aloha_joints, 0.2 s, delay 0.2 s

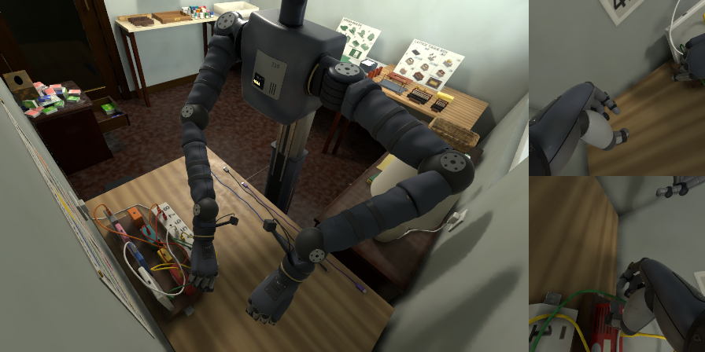R joints 53 -15 -93 41 21 -22 13, 575 227 79, 46 -1 -89, 31 94 15, 11, tips 18 28 107, 18 66 108, 6 43 74, -10 40 66, -21 39 60. L joints 82 76 -110 102 53 -33 47, 521 414 200, -1 0 -100, -100 2 1, 15, tips 15 -25 124, 15 -69 126, 6 -43 74, -10 -40 66, -21 -39 59. Torso joints 886. Base. Camera 708 497 856, -56 -42 -72, -69 71 12
[1.430, 1.335, -1.912, 1.779, 0.924, -0.583, 0.813, 0.16, 0.015, -0.025, 0.124, 0.015, -0.069, 0.126, 0.006, -0.043, 0.074, -0.010, -0.040, 0.066, -0.021, -0.039, 0.059, 0.922, -0.264, -1.625, 0.708, 0.375, -0.388, 0.233, 0.12, 0.018, 0.028, 0.107, 0.018, 0.066, 0.108, 0.006, 0.043, 0.074, -0.010, 0.040, 0.066, -0.021, 0.039, 0.060, 0.886, 0.000, 0.000, 0.000]

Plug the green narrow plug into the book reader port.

[1.430, 1.335, -1.913, 1.778, 0.925, -0.581, 0.812, 0.16, 0.015, -0.025, 0.124, 0.015, -0.069, 0.126, 0.006, -0.044, 0.074, -0.010, -0.040, 0.066, -0.022, -0.040, 0.059, 0.873, -0.241, -1.577, 0.656, 0.276, -0.198, 0.253, 0.12, 0.018, 0.028, 0.107, 0.018, 0.066, 0.108, 0.006, 0.043, 0.074, -0.010, 0.040, 0.066, -0.021, 0.039, 0.060, 0.886, 0.000, 0.000, 0.000]
